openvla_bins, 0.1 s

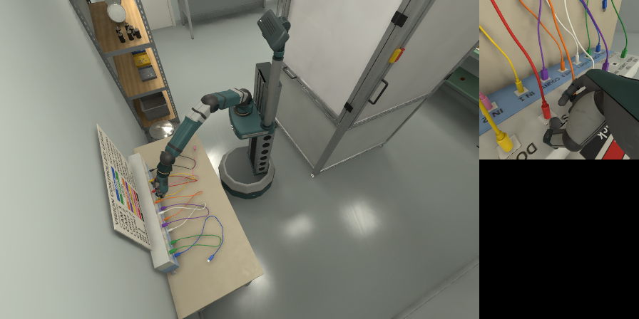R -470 171 1211, -79 36 50, 40 92 -4, 14, tips 17 27 107, 18 67 109, 6 44 66. Base. Camera 1283, 1 -54 -84

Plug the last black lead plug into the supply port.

129 127 126 128 128 128 47 128 128 128 128 127 128 128 128 129 128 128 128
